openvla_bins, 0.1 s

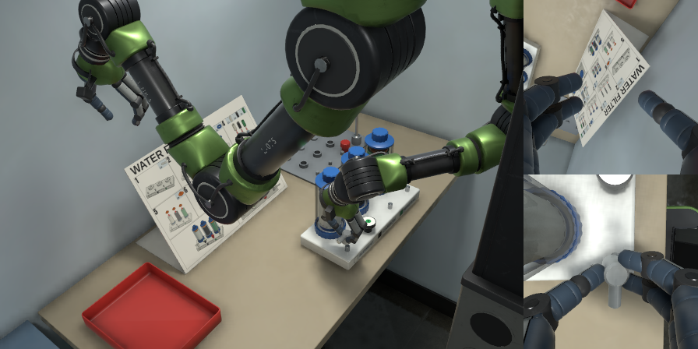R 198 137 1257, 23 67 71, 79 30 -54, 10, tips 0 -12 144, 12 15 146, -12 16 146. L -275 -119 1043, 17 66 73, -95 -7 29, 49, tips 0 34 146, 12 -33 146, -12 -32 147. Base. Camera 1774, -6 -80 -60

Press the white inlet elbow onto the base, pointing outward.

128 128 128 128 128 128 0 128 128 128 128 128 128 128 128 128 128 128 128 128 128 128 101 128 128 128 128 128 128 128 128 128 128 128 128
